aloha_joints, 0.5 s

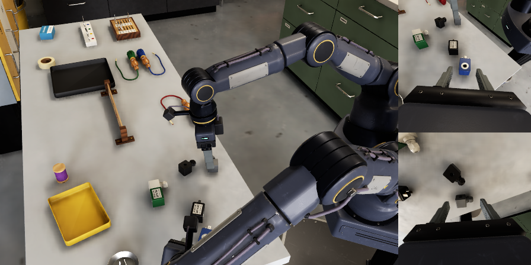R joints -45 74 -11 38 -1 89 23, 491 182 50, -14 -5 -99, 32 -95 0, 74. L joints 43 41 -8 65 27 98 40, 421 450 40, 4 -79 -61, -100 -5 0, 56. Torso joints 452. Camera 286 889 764, 24 -72 -66, -95 -33 1
[0.757, 0.720, -0.146, 1.130, 0.474, 1.718, 0.691, 0.51, -0.788, 1.294, -0.195, 0.661, -0.019, 1.554, 0.400, 0.67, 0.452]

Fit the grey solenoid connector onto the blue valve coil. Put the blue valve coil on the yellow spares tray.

[0.730, 0.709, -0.141, 1.245, 0.480, 1.612, 0.673, 0.51, -0.785, 1.303, -0.193, 0.748, -0.021, 1.457, 0.402, 0.67, 0.452]
